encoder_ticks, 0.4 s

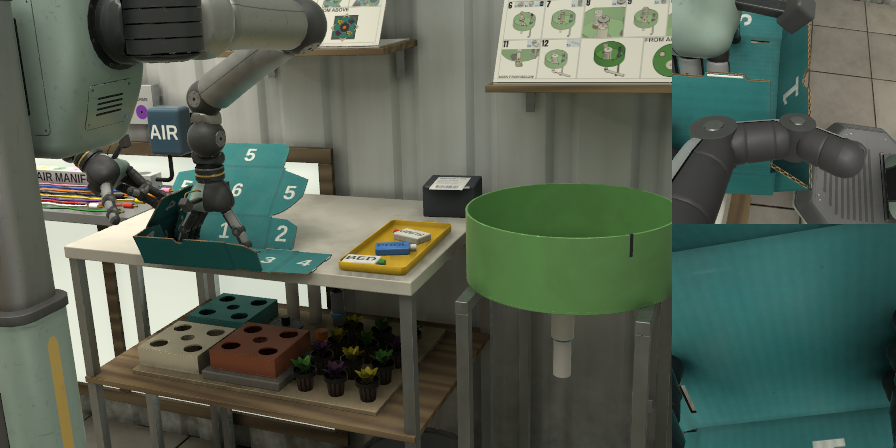R joints 87 10 -119 96 -61 -6 85, 448 -19 837, 0 1 -100, -1 100 1, 126, tips 0 -76 145, 23 74 147, 0 74 147, -23 74 147. L joints 56 68 -90 128 -30 3 139, 362 82 938, 5 -77 -63, -100 -7 0, 126, tips 0 96 132, 23 22 99, 0 -80 144, -23 -76 146. Torso joints 801. Base. Camera -975 -1035 1371, 85 44 -28, 44 -89 -6
3043,2159,698,3141,1356,1984,3016,126,0,-76,145,23,74,147,0,74,147,-23,74,147,2691,2825,1025,3508,1707,2077,3632,126,0,96,132,23,22,99,0,-80,144,-23,-76,146,801,0,0,2048

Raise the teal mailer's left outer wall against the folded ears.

3033,2153,691,3131,1358,1983,3013,118,0,-67,149,23,71,148,0,70,148,-23,68,149,2692,2796,1025,3507,1693,2044,3646,126,0,97,132,23,22,99,0,-78,145,-23,-76,146,800,0,0,2048
